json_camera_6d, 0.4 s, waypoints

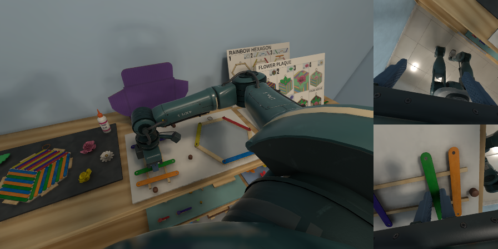R -115 146 561, 0 74 67, 38 62 -69, 17. L -327 172 96, 0 74 67, 75 -44 49, 110. Base. Head -41 42. Camera 523, 0 -74 -67
{"right": {"position": [-0.115, 0.146, 0.561], "rotation": [0.926, -0.255, 0.279, 0.378, 0.620, -0.688], "gripper": 0.017}, "left": {"position": [-0.327, 0.172, 0.096], "rotation": [-0.660, -0.504, 0.558, 0.752, -0.443, 0.488], "gripper": 0.110}, "base": [0.000, 0.000, 0.000], "head": [-0.721, 0.736]}

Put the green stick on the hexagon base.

{"right": {"position": [-0.072, 0.117, 0.556], "rotation": [0.988, -0.103, 0.112, 0.152, 0.663, -0.733], "gripper": 0.012}, "left": {"position": [-0.327, 0.172, 0.096], "rotation": [-0.660, -0.504, 0.558, 0.752, -0.443, 0.488], "gripper": 0.110}, "base": [0.000, 0.000, 0.000], "head": [-0.720, 0.736]}
